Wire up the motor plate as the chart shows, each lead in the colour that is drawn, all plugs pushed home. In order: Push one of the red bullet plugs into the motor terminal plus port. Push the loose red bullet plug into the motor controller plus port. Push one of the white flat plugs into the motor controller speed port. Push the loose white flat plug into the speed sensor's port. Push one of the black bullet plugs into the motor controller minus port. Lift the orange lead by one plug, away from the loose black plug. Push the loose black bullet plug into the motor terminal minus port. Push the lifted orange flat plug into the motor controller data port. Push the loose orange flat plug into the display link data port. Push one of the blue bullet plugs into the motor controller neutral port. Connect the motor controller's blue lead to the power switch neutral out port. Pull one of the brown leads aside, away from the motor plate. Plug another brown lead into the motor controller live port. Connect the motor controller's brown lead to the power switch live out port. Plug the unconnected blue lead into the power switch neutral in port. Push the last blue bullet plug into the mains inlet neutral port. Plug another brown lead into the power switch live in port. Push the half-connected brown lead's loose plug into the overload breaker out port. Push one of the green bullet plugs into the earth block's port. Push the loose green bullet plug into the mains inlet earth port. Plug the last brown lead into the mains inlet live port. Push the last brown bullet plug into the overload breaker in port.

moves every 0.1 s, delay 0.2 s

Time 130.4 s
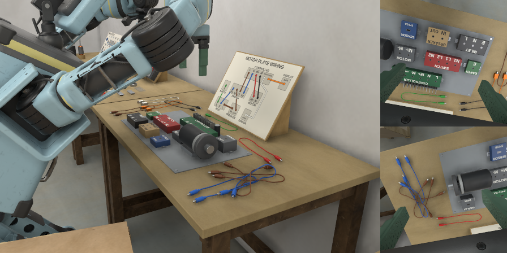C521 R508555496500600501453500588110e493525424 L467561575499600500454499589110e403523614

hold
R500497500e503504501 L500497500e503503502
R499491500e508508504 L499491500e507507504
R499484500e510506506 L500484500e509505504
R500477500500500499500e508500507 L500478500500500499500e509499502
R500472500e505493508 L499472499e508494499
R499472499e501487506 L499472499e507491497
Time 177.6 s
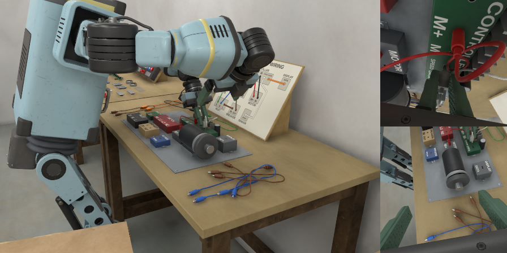C521 R525571479468572562589500546100e470528420 L519621564526583450589500547016e455554646

L507487491e507491490
L516482482e511493480
L522488474e513498469
L524497472e512503463
L518505478e508507470
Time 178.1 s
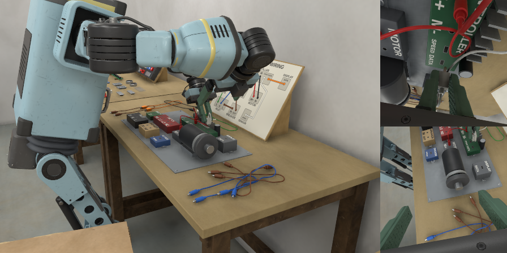C521 R525571479468572562589500546100e470528419 L524616559525584451589500546016e457551642

L509511489e503508483
L496510505
L486505517
L480503525
L478501525
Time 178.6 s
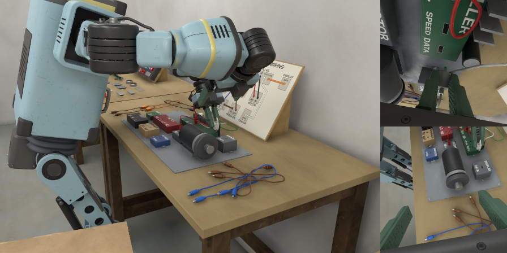C521 R525571478468572562589500546100e470528419 L528618554525584452589500546016e461553631

L481501522
L485502517e491496520
L492502510e496496511
hold
hold
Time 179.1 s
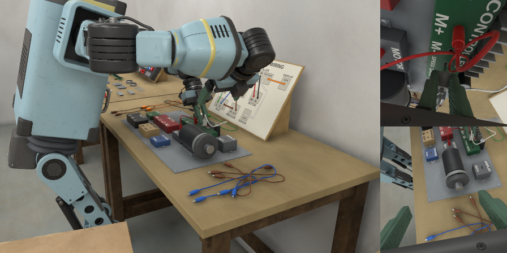C521 R525571479468572562589500546100e470528419 L519619565525584452589500546016e455552646

hold
hold
L499503500
L499505501
L500505501
L500504500
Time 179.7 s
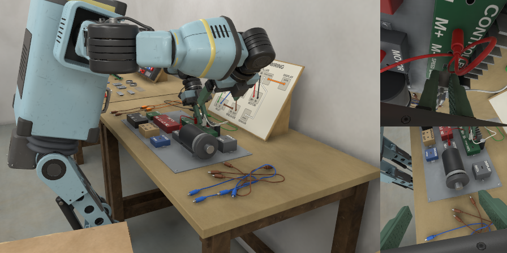C521 R525571479468572562589500546100e470528419 L518620565525584451589500546016e455552647

L500504500
L500505500
L500507500
L500508500
hold
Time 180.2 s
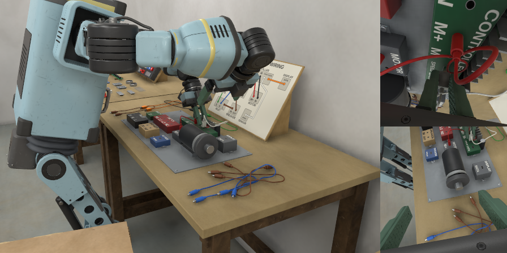C521 R525571479468572562589500546100e470528420 L518621566526583451589500546016e454553647

hold
L499505500
L499502500
L500502500
L501502499
hold
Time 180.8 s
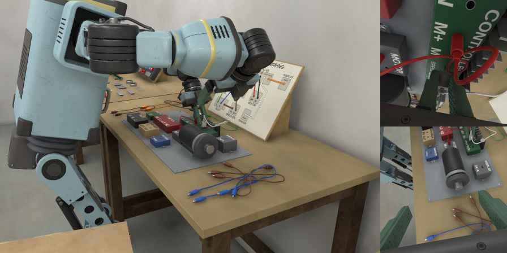C521 R525571478468572562589500546100e470528420 L518621566525583451589500546016e454553648

hold
L500504499
L500505499
L500507499
L500508499
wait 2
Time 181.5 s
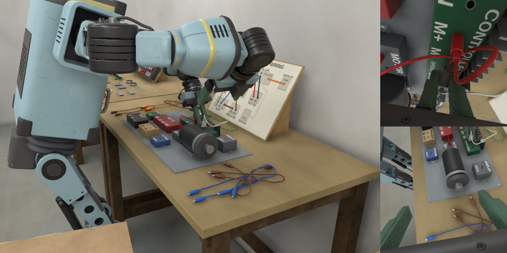C521 R525571479468572562589500546100e470528420 L518621566526583451589500546016e454553647

L501505499
L501502499
L501501498
L502501497
hold
L501501499
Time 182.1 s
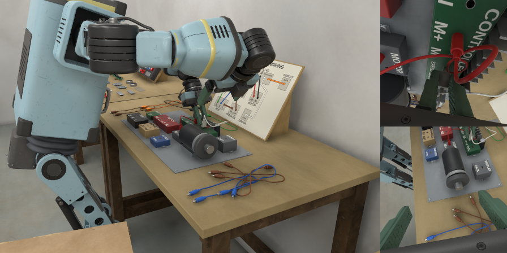C521 R525571479468572562589500546100e470528420 L518621565525584451589500546016e455553647

L500502500
L500504500
L500505500
L500506500
hold
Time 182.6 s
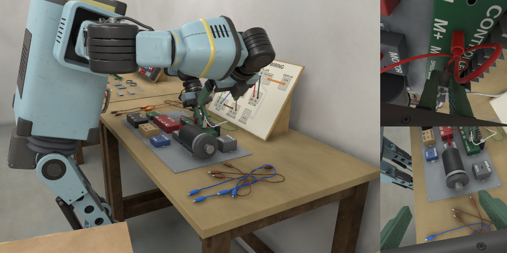C521 R525571479468572562589500546100e470528419 L519621565525584451589500546016e455553646

hold
hold
L500508499
L500510499
L500511499
L500513499
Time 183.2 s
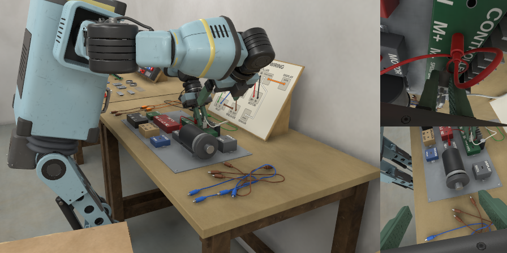C521 R525571479468572562589500546100e470528420 L519622565526583451589500546016e454554646

L500514499
L500514500
L500516500
L500519500
L500520499
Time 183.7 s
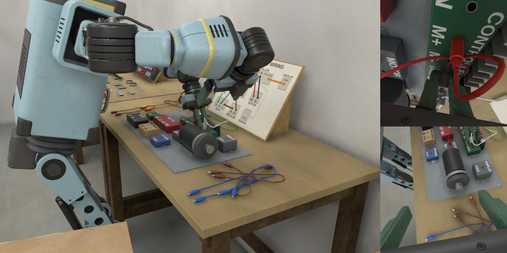C521 R525571479468572562589500546100e470528420 L519623565526582450589500546016e454556646

L501501500501500501500
hold
hold
hold
hold
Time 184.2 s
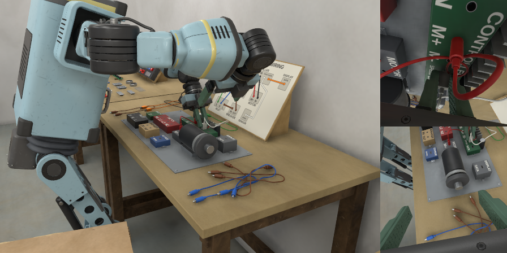C521 R526571478468572562589500546100e470528420 L519623565525583450589501546016e454556647

hold
L500502499501499501510
L500502499501499501508
hold
hold
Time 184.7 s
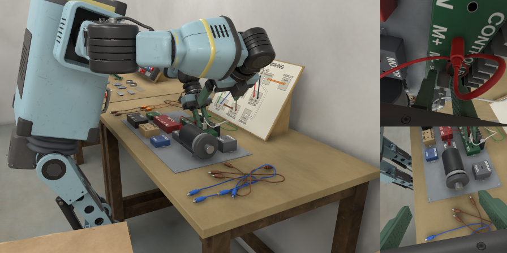C521 R525571479468572562589500546100e470528419 L519623565525583451588501547025e454556646

L499492502
L498476506
L497461509500499500514e498475515
L494452511499497501500e496470518
L494454514496491503500e491474522
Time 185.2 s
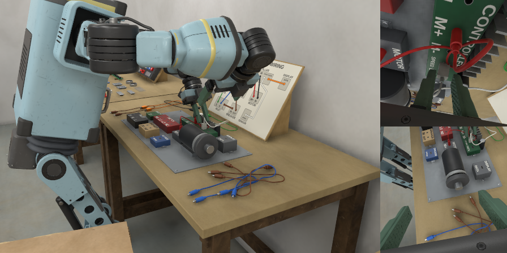C521 R525571479468572562589500546100e470528419 L518616566526583451588500547024e454553648

R500501500 L495468519491481506500e485485525
L497481523486473507500e481494527
L498488524485469506500
L498493524486469505500
L498495523486469504500
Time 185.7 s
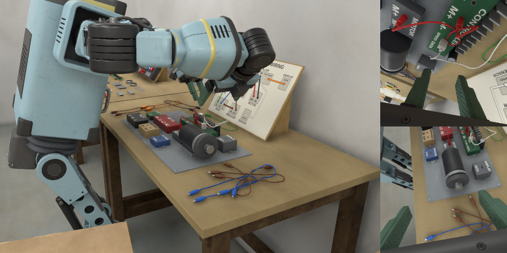C521 R525571479468572562589500546100e470528419 L516598577536578449568516572038e448542661

L499497522487468502500
L499498522488467501500
L499499522489466501500
L499500523490466501500e487526503
L500501523492466502500
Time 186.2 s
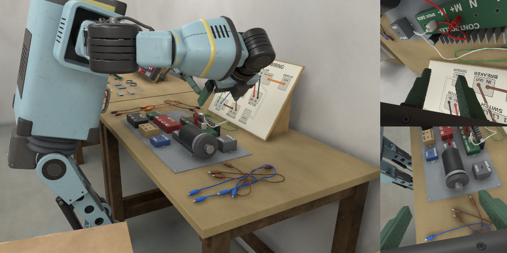C521 R525571479468572562589500546100e470528419 L515596589561569461515539591038e436549672

L500501524494466503500
L499503523495466505500
L500504524495466508500e511508488
L500506524495467511500e514502487
L500507524494469514500e514501486
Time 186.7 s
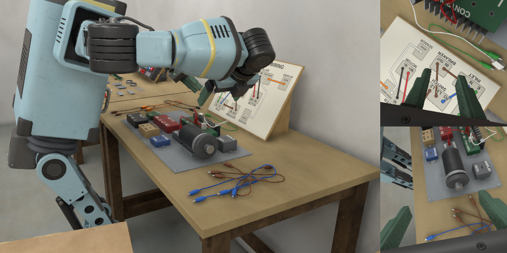C521 R525571479468572562589500546100e470528419 L515596602571571495456549576038e433561670

L499508523492470516500e512501487
L499510522489472517500e509502490
L499511521486474517500e506503492
L499513520483475517500
L499514518481475515500
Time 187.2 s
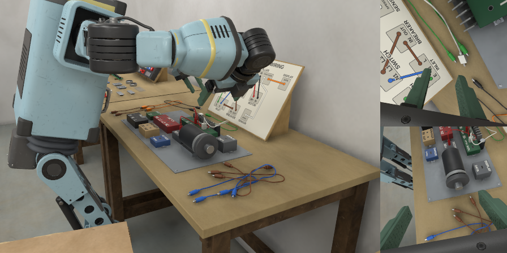C521 R525571478468572562589500546100e470528419 L515600615543589516412537530038e439562664

L499517517480476513500
L500519515478476511500
L500521512477476508500
L499525509478478505500
L500529505481481503500e485519502
